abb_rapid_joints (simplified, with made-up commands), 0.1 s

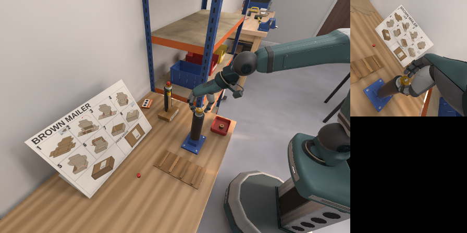R joints -9 8 101 33 0, 599 101 1013, 2 1 -100, 99 15 2, 33, tips 15 21 124, 24 69 125, 7 69 126. Torso joints 486. Base. Camera 526 598 1440, 24 -68 -70, -93 -36 3
MoveAbsJ [-9.0,8.0,101.2,32.7,0.3], v10, fine, tool0;
g_MoveTo 33.4;
Set_thumb [15.1,20.8,124.3];
Set_index [24.4,68.9,125.5];
Set_middle [6.6,69.4,125.6];
Set_torso [486.2];
Set_base [0.0,0.0,0.0];

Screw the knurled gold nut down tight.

g_MoveTo 42.8;
Set_thumb [15.1,17.4,124.2];
Set_index [24.3,75.7,125.3];
Set_middle [6.6,75.4,125.6];
Set_base [0.1,0.0,0.0];
